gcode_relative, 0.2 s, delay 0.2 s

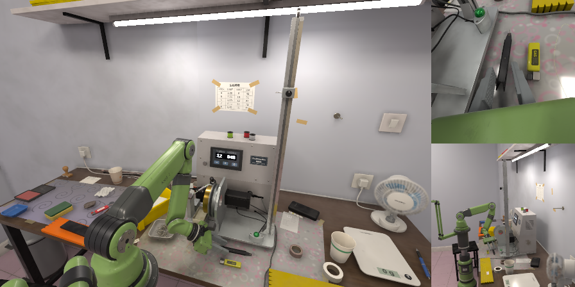R 351 66 11, 73 -34 -59, -42 -91 0, 32. Camera 45 -399 666, 45 82 -36, 88 -48 0

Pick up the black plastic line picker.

G91 G1 X0.6 Y-0.7 Z-1.0 A-0.1 B-0.1 C-0.1 S0.0
